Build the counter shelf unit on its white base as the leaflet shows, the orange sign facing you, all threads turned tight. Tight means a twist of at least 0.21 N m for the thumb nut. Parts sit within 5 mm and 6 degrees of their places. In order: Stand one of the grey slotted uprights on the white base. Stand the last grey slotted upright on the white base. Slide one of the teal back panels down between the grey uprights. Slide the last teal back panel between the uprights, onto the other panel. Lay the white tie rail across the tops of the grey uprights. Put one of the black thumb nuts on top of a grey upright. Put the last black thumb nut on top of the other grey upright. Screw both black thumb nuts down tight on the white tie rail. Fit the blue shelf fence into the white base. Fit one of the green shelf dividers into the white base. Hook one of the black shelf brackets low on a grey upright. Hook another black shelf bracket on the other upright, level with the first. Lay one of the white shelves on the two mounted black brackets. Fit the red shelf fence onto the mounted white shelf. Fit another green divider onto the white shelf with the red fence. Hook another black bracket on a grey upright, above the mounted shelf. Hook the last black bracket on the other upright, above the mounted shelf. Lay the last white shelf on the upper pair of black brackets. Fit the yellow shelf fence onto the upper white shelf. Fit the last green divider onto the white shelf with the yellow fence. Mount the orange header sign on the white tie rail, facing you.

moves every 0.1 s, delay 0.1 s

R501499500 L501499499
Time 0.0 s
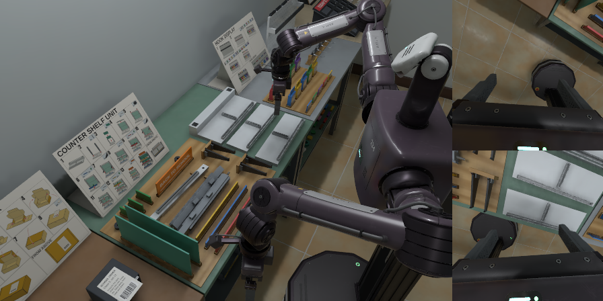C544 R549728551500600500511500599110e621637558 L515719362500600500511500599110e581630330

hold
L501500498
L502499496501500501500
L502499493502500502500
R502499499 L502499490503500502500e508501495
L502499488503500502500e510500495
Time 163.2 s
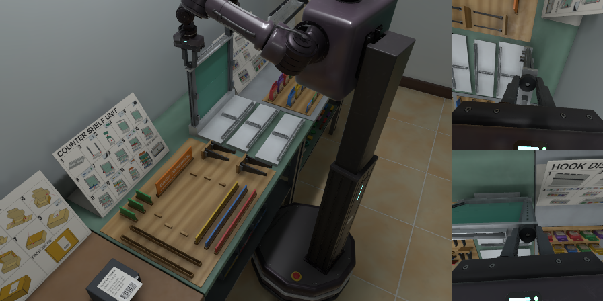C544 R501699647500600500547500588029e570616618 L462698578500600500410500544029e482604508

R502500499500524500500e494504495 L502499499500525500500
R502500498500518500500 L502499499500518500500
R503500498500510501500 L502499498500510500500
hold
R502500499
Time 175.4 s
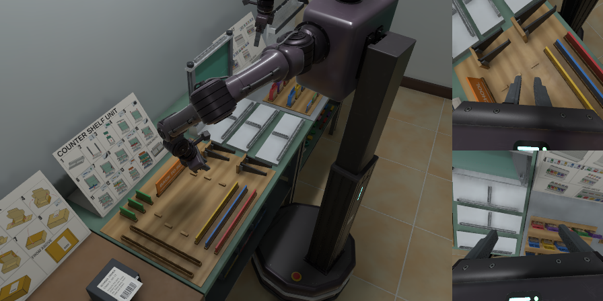C544 R534700638488599507524496597110e613610637 L480753487539584538544519412022e492635430

L513528457495476493500
L515526456495476493500
L518522455496477493500
L520519457497480495500
L520514462498485497500
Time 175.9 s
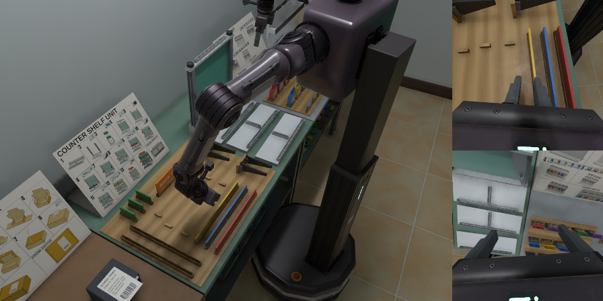C544 R534700638488599507524496597110e613610637 L489767462532582547580503440022e496636427

L518509469499490498500
L513504478499495499500
L509502487499498500500
L504501494
hold
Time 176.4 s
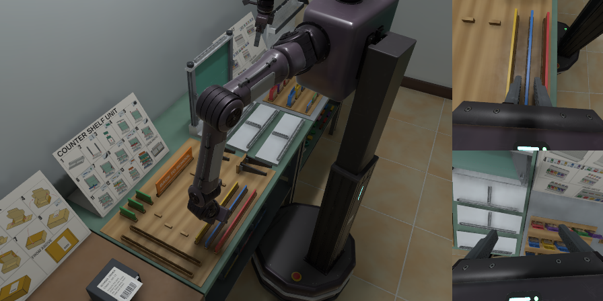C544 R534700638488599507524496597110e613610637 L496771449528582549587499451022e496637426

hold
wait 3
R501499501 L501500502
R501499502
hold
hold
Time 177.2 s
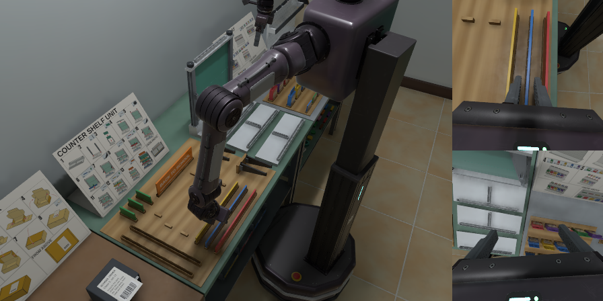C544 R534700639488599507524496597110e613610637 L496772450528582549587500451022e496637427

hold
L503502502
L505506505
L506511508
L507515510501499500500e493516511
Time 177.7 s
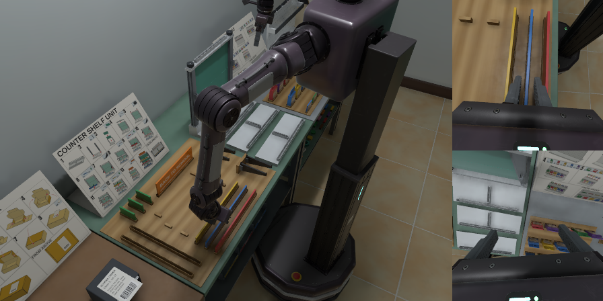C544 R534700639488599507524496597110e613610637 L497774452528582549587500450022e493640429

L508515510e496516508
L507513507e497513507
L504509506e499509504
L503505503
L502502501
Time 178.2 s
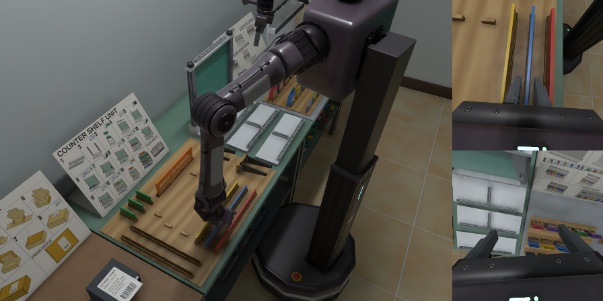C544 R534700639488599507524496597110e613610637 L499781456528582550587500451022e492646432

hold
hold
L501499500500500500478
hold
hold
hold
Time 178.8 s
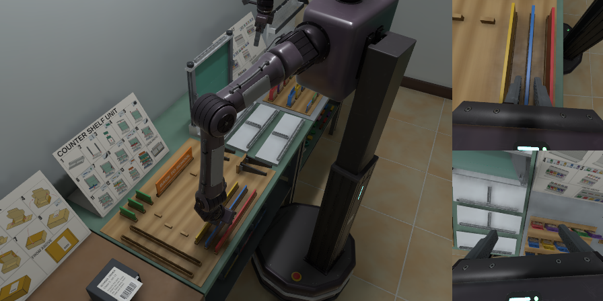C544 R534700639488599507524496597110e613610637 L499781456528582550587500451021e492647432

hold
hold
hold
hold
L501493500
L501487500
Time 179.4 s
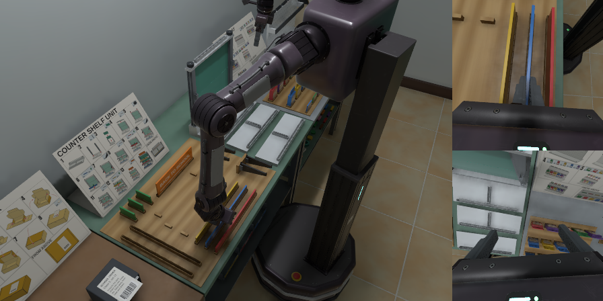C544 R534700639489599507524496597110e613610637 L499780456528582550587500451005e492646432

L502480501
L504474505500500498500
L509472515500501494500
L514474527501501490500
L518476541501500487500
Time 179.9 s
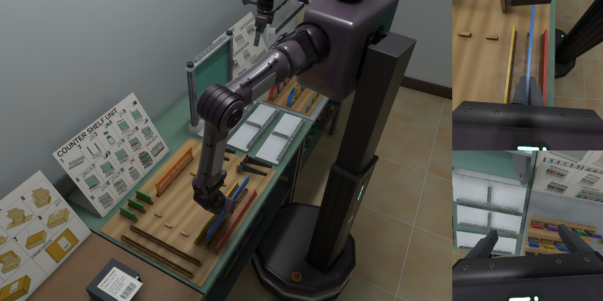C544 R534700638488599507524496597110e613610637 L502769460533580550587495451005e496636426

L520477552501500485500
L520480558501501486500
L519482561501501488500
L517484562501500490500
L515486563501500491500
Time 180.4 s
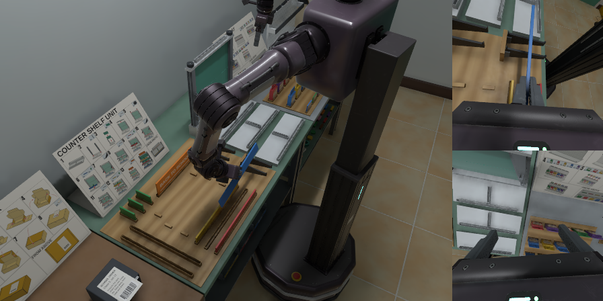C544 R534700639489599507524496597110e613610637 L512757494553568551583473450005e493638430

L514488564501500493500
L512489564501500496500
L510491564501500498500
L509493564
L507495565500500501500
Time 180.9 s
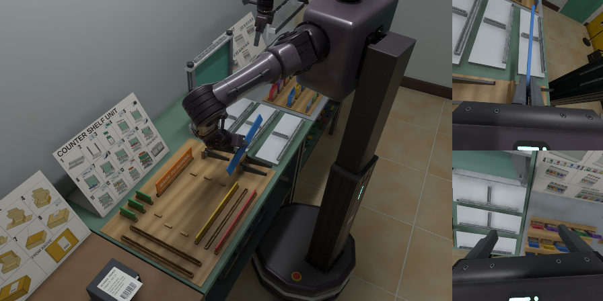C544 R534700639488599507524496597110e613610637 L517752530558562552580467450005e484649444

L505497565500499504500
L503500564500499506500
L501504563500500508500
L499508564499500511500
L497513562499499514500
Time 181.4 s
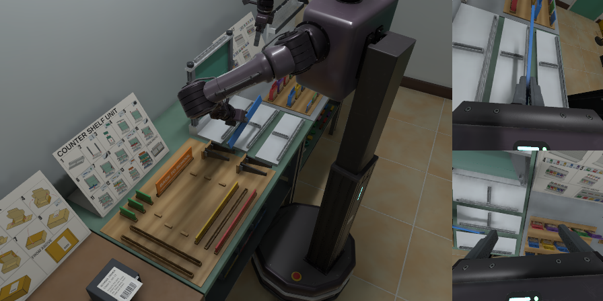C544 R534700639488599507524496597110e613610637 L518754566550570551583477450005e479660469

L494520558499499516500
L491527552499500517500
L490528542500500514500
L491527529500499510500
L493521517500499506500
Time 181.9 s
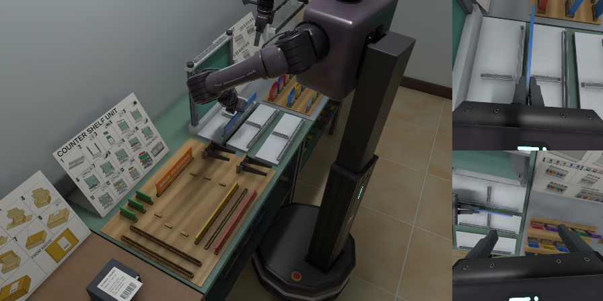C544 R534701639488599506524497597110e613610637 L514766591532580550587496451005e482667492

L496513508500500503500
L498505502
L499501498
hold
hold
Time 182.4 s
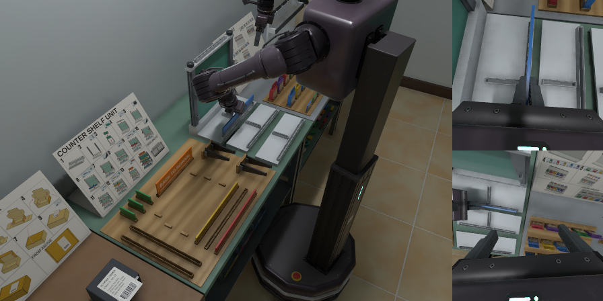C544 R534700639488599506524497597110e613610637 L512771595528582550587500451005e485670498

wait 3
L500500498
hold
L500499498
hold
hold
L500500499
